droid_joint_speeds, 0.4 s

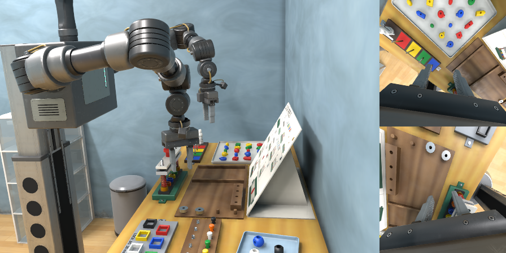R joints 102 15 -117 113 -64 2 65, 450 -122 114, -1 0 -100, -86 -51 1, 43. L joints 109 38 -115 112 -72 9 11, 493 278 182, 0 0 -100, 49 -87 0, 54. Torso joints 721. Base. Camera 687 -1191 502, -18 96 -23, 98 17 -6

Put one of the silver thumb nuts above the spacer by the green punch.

[-0.16, 0.39, -0.27, -0.10, 0.19, -0.19, -1.18, 0.62, 0.00, 0.00, 0.00, 0.00, 0.00, 0.00, 0.00, 0.51, -0.002, 0.000, 0.000, 0.000]
